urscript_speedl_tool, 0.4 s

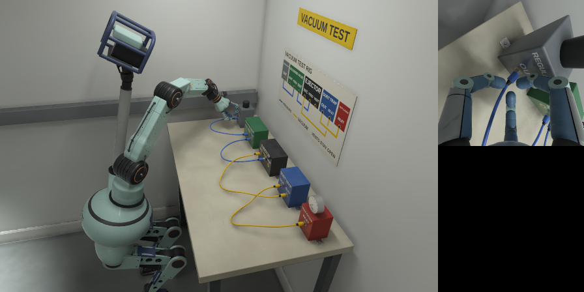R 103 850 1615, 63 77 10, 52 -32 -79, 21, tips 0 -19 132, 16 9 132, -16 9 132. Base. Camera 911, 1 55 84, 100 -2 0

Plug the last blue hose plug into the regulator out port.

speedl(in_tool([-0.040, 0.072, -0.200, 0.00, 0.00, 0.00]), a=5)
rq_move(180)
set_thumb([0.000, -0.036, 0.002])
set_index([0.032, 0.018, 0.003])
set_middle([-0.033, 0.020, 0.002])
set_base([0.000, 0.000, 0.000])
